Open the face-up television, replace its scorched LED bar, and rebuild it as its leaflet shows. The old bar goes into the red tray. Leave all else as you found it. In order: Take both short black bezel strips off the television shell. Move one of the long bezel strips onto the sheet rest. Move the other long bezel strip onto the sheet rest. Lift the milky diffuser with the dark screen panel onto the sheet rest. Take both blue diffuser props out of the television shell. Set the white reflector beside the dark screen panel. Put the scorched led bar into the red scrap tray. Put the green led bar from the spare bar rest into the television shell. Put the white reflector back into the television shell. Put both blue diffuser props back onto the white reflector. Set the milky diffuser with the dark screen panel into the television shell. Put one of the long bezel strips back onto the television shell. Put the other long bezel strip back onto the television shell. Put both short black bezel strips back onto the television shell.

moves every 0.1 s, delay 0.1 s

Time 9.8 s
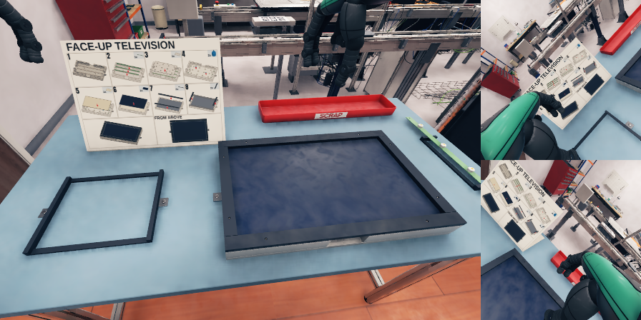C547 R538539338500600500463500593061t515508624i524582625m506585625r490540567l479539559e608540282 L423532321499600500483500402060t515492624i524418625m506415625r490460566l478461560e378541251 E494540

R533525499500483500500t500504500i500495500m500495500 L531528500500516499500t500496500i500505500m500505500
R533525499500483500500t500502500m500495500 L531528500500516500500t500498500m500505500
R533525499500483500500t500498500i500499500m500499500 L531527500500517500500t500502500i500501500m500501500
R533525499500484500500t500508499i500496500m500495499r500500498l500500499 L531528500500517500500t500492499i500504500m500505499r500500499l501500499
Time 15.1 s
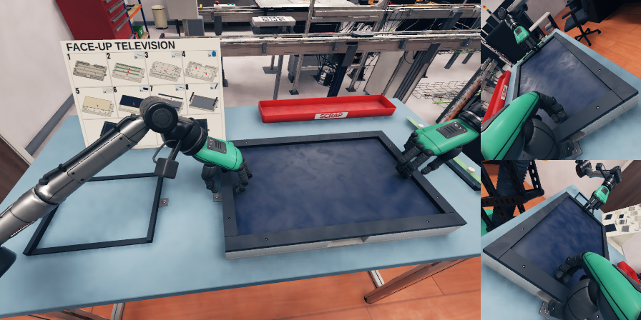C547 R611601336500600500401500489038t515520624i524574625m506573625r490540566l478539560e619552262 L492601323500600500401500488037t515479624i524427625m506427625r490460566l479461560e408576270 E494540

R500504499 L499504500
R500501500500500500500 L500500500500500500500
hold
hold
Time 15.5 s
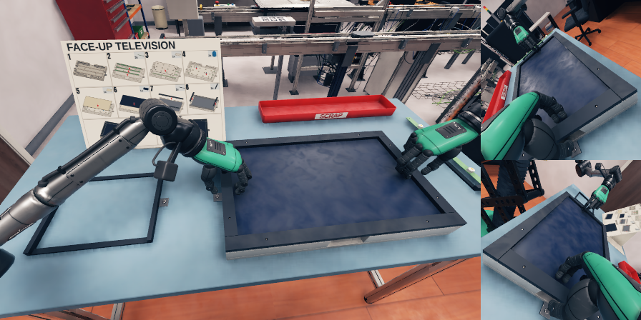C547 R611601336500600499401500489038t515520624i523574625m506573625r490540566l478539560e619552262 L492601323500600500401500488038t515479624i524427625m506427625r490460566l479461560e408576270 E494540

hold
L500501500
hold
L500502500
R500501499 L500503500
L500504500
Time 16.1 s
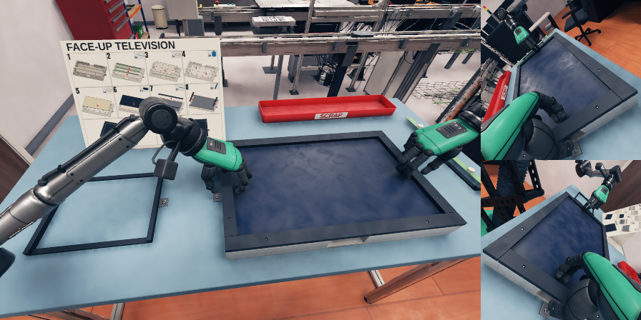C547 R611601336500600500401500489038t515520624i524574625m506573625r490540566l478539560e619552262 L492601323500600500401500488038t515479624i524427625m506427625r490460566l479461560e408576270 E494540

L500504500
L500504500
L500501500i500499500
hold
hold
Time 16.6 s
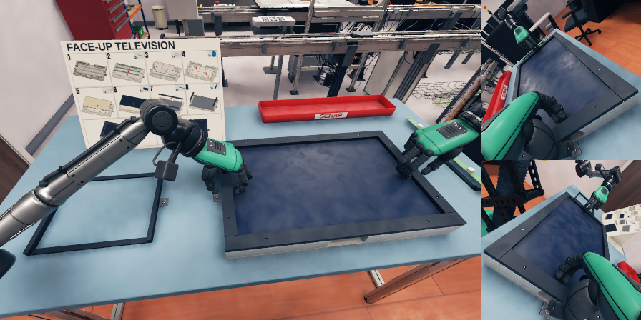C547 R611601336500600500401500489038t515520624i524574625m506573625r490540566l478539560e619552262 L492602323500600500401500488038t515480624i524427625m506427625r490460566l479461560e408576270 E494540

hold
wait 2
L500501500500499501500
R500500501t500502500i500498500m500498500 L500500500t500498500i500502500m500502500
Rt500504500i500495500m500496500 Lt500496500i500504500m500504500
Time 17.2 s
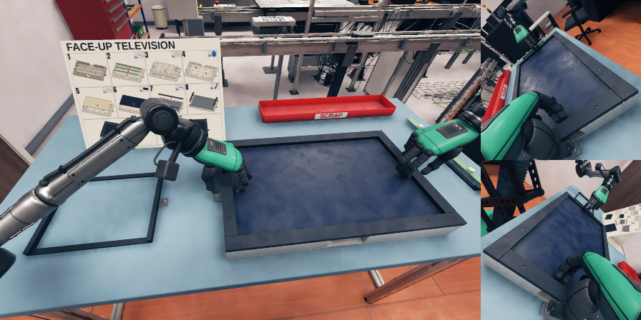C547 R611601336500600500401500489038t515521624i524574625m506573625r490540566l478539560e619552262 L492601323499600500401499487037t515479624i524427625m506427625r490460566l479461560e408576270 E494540

Li500504500
Rt500503500i500495500m500496500 Lt500496500i500504500m500504500
Rt500503500i500495500m500496500 Li500504500m500504500
Rm500496500 Lt500497500i500504500m500504500
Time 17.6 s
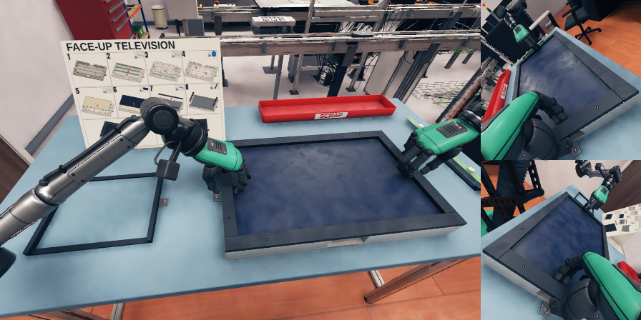C547 R611600336500600500401500489028t515525624i524567625m506568625r490540566l478539560e619552262 L492601323499600500401499487028t515475624i524432625m506432625r490460566l479461560e408576270 E494540

Rt500503500i500495500m500496500 Lt500497500i500504500m500504500
Rt500503500i500500501m500496500 Lt500497500i500505500m500499500
Rt500503500i500501500m500501500 Lt500497500i500499500
Ri500497499m500499500 Li500502499m500502499
Rt501510498i499492498m500495498r500500498l501500498 Lt501491497i499506498m500506498r500500497l500500498
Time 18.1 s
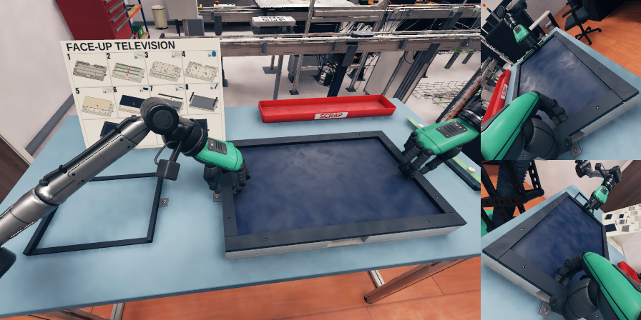C547 R611600336500600500401500489024t515527624i524566626m506566625r490540566l478539560e619552262 L492601323499600500401499487024t515472624i524434625m506433625r490460566l479461560e408576270 E494540

Rt501516495i499489497m500490496r500500497 Lt501484495i498510497m500510497l500500497
Rt501518494m500490496l501501497 Lt501482494i498511497m500510497r500500497
Rt501519494i498489497m500490496r500500497 Lt501483495r500500497l501500497
Rr500500497l501500497 Lr500500497
Rl500500498 Ll501499498
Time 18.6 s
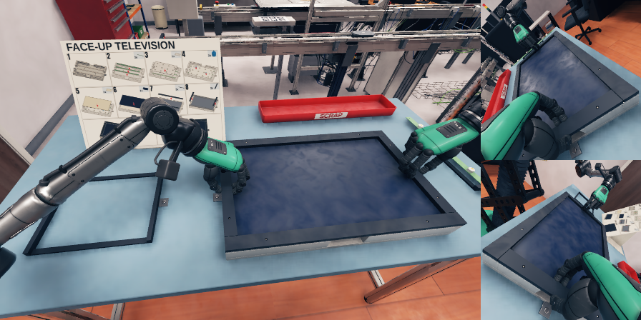C547 R611600336500600500401500489021t515529624i524564626m507565625r490540562l479540556e619552262 L492601323500600500401500487021t515471624i523435625m506435625r490460562l479461556e408576270 E494540

Rr500500497l500500498 Lr500500497l500500498
Rr500500497l500500498
R500500500 L500499500r500499497l500500498
R500498500r500501497l500501498 L500498500
R500494500 L500494500500499500500
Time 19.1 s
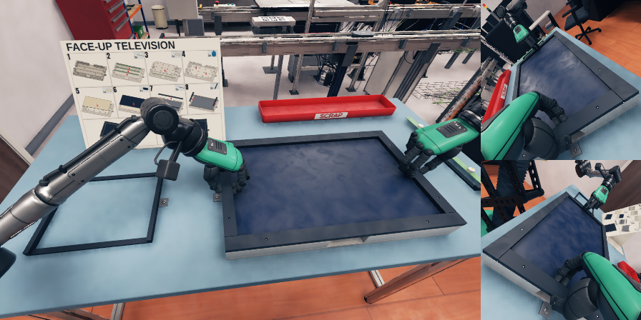C547 R611600336500600499401500489021t515529624i523564626m507564625r490540559l479540553e619552262 L492601323499600500401499487021t515471624i523435625m506435625r490460558l479460553e408576270 E494540

R500489500 L499489499r500499498l500499499
R503484498r500501499l500501498 L494484497
R508484497 L486485495
R518490494 L471490492r499499499l500499499
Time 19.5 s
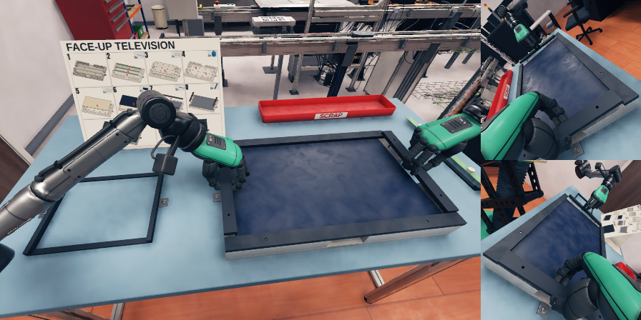C547 R612595336500600500401500489021t515528624i523564626m507564625r490541557l478541551e620550262 L490596323499600500401500486021t515471624i523435625m506435625r490459557l478459552e406574270 E494540

R527498491t502519495r500502499 L457497489
R533503488 L449503485
R533507488 L449508485
R527520491 L458521487
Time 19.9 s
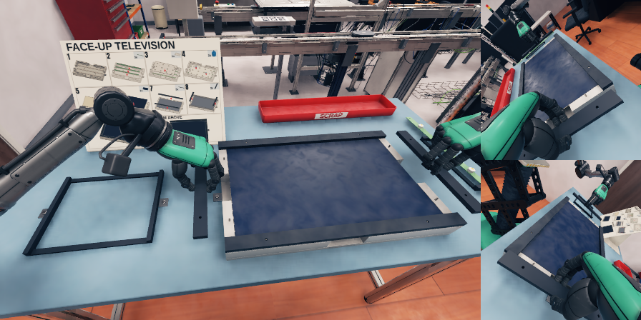C547 R624594332500600500401500489021t515528624i523564626m507564625r490543556l478542551e620549261 L473595318500600501401500486021t515471624i523435625m506435625r490458556l478459551e392572258 E494540

R520534494 L469534491
R511537497 L482537495
R504531499 L493531499
R501522499 L499522500
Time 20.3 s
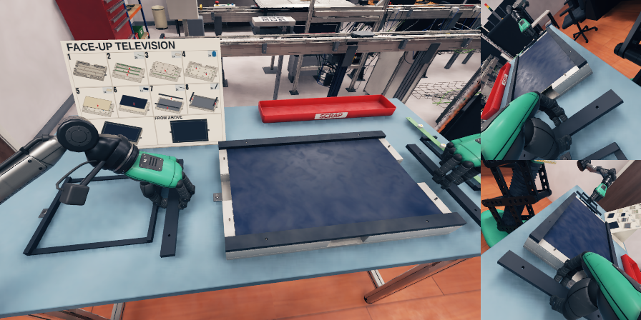C547 R631606329500600499401500489021t515528624i523564626m507564625r490543556l478542551e619553263 L462607314500600500401500486021t515471624i523435625m506435625r489458556l478459551e388573249 E494540

R500516499 L500516500
hold
R500503500 L500504499
hold
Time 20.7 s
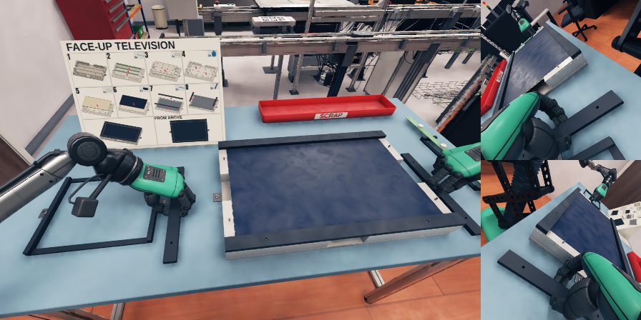C547 R631611329500600499401500489021t515528624i523564626m507564625r490543556l478542551e618554264 L461612315499600500401499486021t515471624i523435625m506435625r489458556l478459551e388574248 E494540

hold
Rt502515496i499492498m499493498 Lt501487496i499507498m499507497r500499500
Rt501505499i500497499m500498499 L500500500t500496499i500502499m500502499
Rt500499500i500501500m500501500 Lt500501500i500499500m500499500r500501500
R500500500t500499500i500501500 Lt500501500r500501500
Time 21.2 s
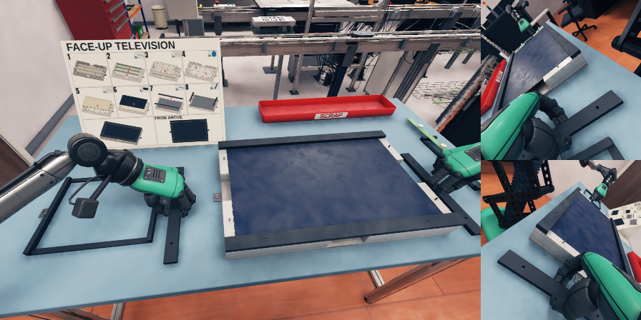C547 R631611329500600499401500489022t515528624i524565626m507565625r490543556l478542551e618554264 L461612314499600500401499486022t515472624i523435625m506435625r490457556l478459551e388574248 E494540

Rt500498500i500502500m500502500 L500500500t500501500i500498500m500498500
Rt500498500i500502500m500502500 Lt500502500i500497500m500497500
Rt500495500i500506500m500506500r500499501l500499501 Lt500506500i500494500m500494500r500500501l500501501
R500500500t500494500i500507500m500506500r500499502 Li500494500m500494500r500502503l501502503
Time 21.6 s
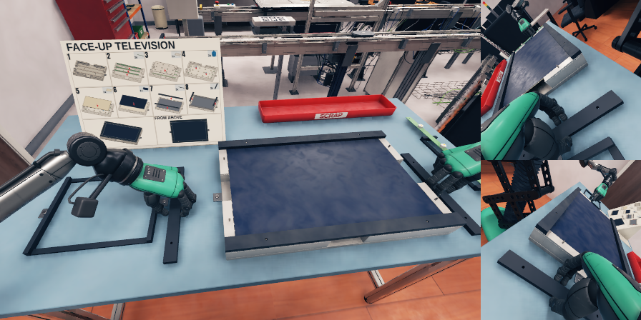C547 R631611329500600500401500489026t515526625i524567626m507567625r490543556l478542551e618554263 L461612315499600500401499486026t515474624i523433625m506432625r490458556l478459551e388574248 E494540

Rm500505500r500498506l500499504 L500500500r500501506l501502505
Rr500499504l501499504 Lr500501504l501501503
Rr500498504l501499506 Lr500500503l500500502
Rr500498503 Lr500500502l500500502
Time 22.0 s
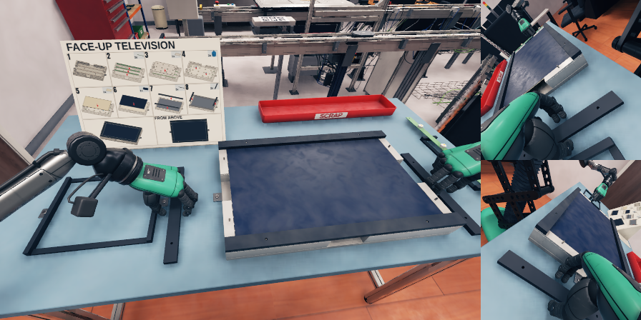C547 R631611329500600500401500489038t515520625i524573626m507573625r490541561l478540554e618554263 L461612315499600500401499486037t515479624i524427625m506427625r490460561l479461555e388574249 E494540

Rr500498503l500499504
Rr500500502l500500502 Lr500500502
R500498500r500500502 L500499499r500500502l501500502
R500485500 L500486499r500500502
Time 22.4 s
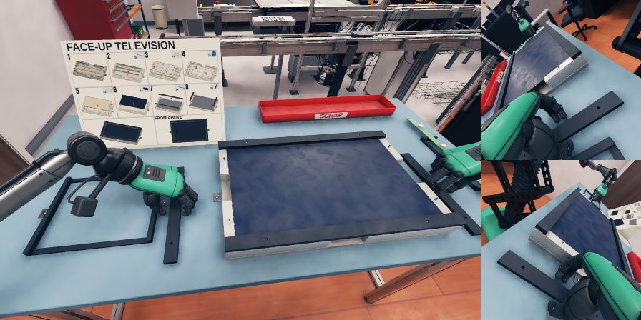C547 R631611329500600500401500489039t515520625i524574626m507573625r490539564l478539559e618554263 L461612315499600500401499486038t515479624i524427625m506426625r490460563l478461557e388574249 E494540

R500470500500501500500t500501500i500499500r500501501 L500471500500499500500r500500502l501500502
R498459501500505500500r500501501 L503459502501495500500t500496500i500502500m500502500r500500501
R494458503500509500500 L507458504500491500500t500501500i500499500m500499500r500500501l500500501
R491471505500514501500 L512471506500486500500t500501500i500500501m500501500
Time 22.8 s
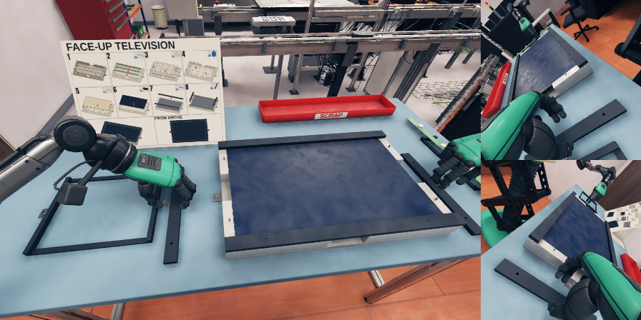C547 R631600329501600500400501492038t515520625i524573626m507573625r491540565l478540559e620550261 L462601315499600501401499483037t515479624i523427625m506427625r490460565l479461559e387571250 E494540

R490488506501518501500e510485481 L515488507500482500500i500499500m500499500
R489499504501520501500 L516498506501480499500e502499504
R489501502501520501500 L515501504501480499500
R489501500501520501500 L515501502501481499500
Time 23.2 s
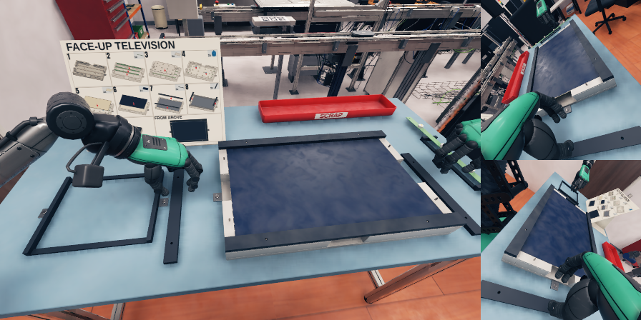C547 R627592332500600500401500516037t515521625i524573626m507573625r491540566l478540559e624544254 L468593317500600501408500461038t515480624i523427625m506427625r490460566l479461560e389570254 E494540

R489501499501520501500 L516501500501481499500
R490501497501520501500 L517501498501480500500
R490502495501520501500 L517502496501480500500
R491502492501520501500 L517501495501480499500
